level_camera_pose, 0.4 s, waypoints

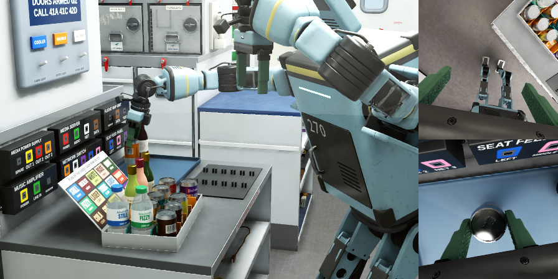R -277 513 2000, -26 97 4, 17 1 99, 51. L 95 204 1309, 0 100 0, -33 0 94, 110. Base. Camera 639, 0 25 97, 100 0 0
R431628750474597504517501599051 L524551577500600500467500594110 B500500500

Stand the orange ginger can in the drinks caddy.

R446619718474597498493500600046
